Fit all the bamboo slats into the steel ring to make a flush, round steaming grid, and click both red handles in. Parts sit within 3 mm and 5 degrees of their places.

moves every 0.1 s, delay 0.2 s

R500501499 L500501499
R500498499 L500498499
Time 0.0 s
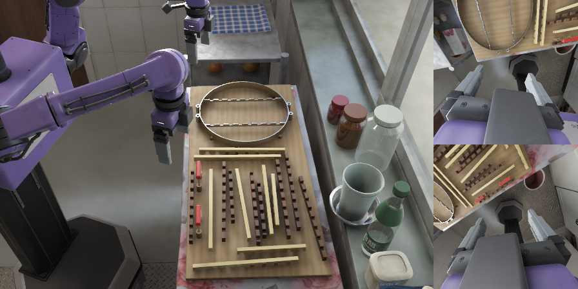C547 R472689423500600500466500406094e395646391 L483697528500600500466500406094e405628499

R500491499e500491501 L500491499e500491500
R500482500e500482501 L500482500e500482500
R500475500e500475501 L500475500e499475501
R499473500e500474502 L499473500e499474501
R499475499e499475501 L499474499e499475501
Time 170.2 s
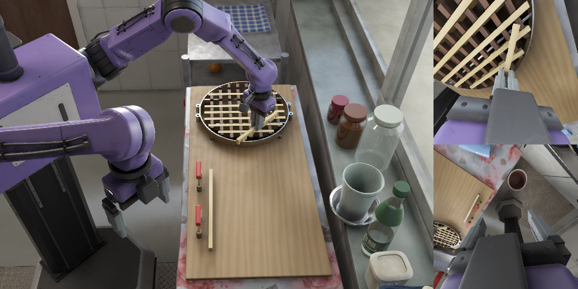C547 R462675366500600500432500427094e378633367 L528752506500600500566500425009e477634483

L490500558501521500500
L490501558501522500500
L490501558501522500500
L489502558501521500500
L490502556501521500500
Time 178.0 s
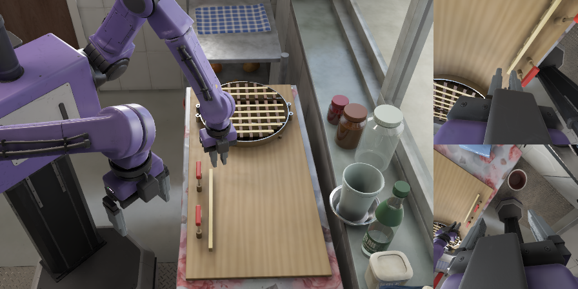C547 R462675367500600500432500427094e379633367 L496747455500600500404500473019e456620470

L492515458499515500500
L495517471499510501500
L497515481499507500500
L498512490
L499512495
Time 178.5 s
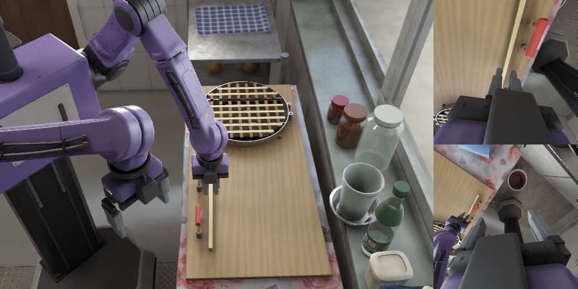C547 R462675366500600500432500427094e379633367 L491751435500600500400500497019e457625460

L499515499
L500518500500500500500
L500517500
L501513499
hold
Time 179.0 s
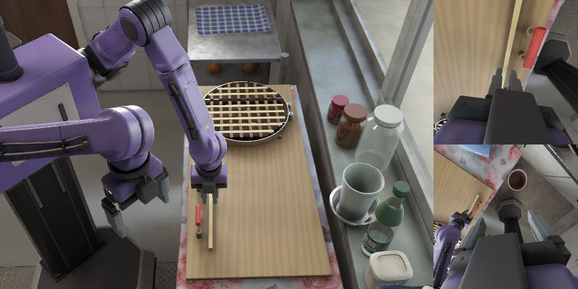C547 R462675366500600500432500427094e378633367 L491757434500600500400500499019e460629458

hold
hold
hold
L500501500
hold
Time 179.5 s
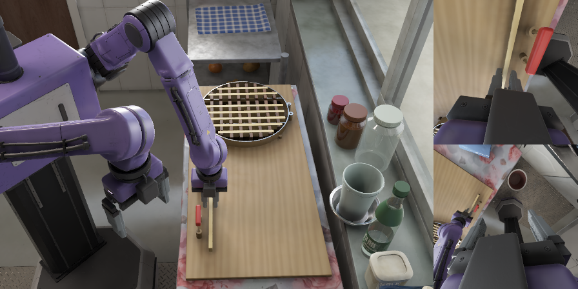C547 R462675366500600500432500427094e378633367 L491760433500600500400500500019e460630457

hold
L499501501
hold
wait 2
L500505499
L501508499
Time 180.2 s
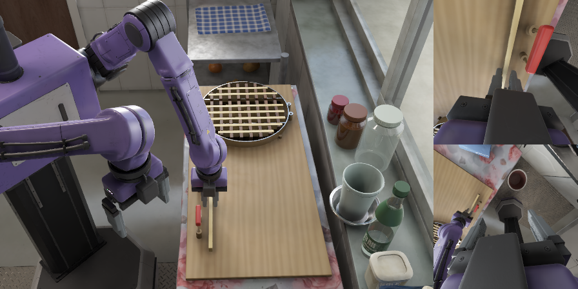C547 R462675366500600500432500427094e379633367 L491760434500600500400500500019e461630457

L501511499
L501511499
L500508499
hold
hold
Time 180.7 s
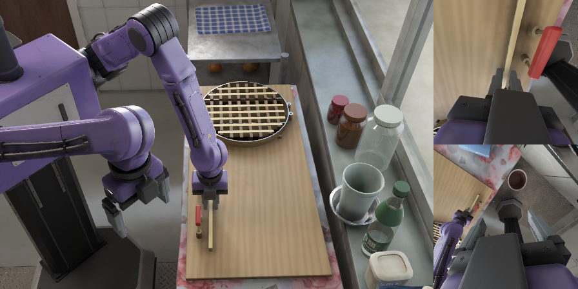C547 R462675366500600500432500427094e379633367 L491763434500600500400500499019e462633456

L499501500500500500481
hold
hold
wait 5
L500490499
L500479500
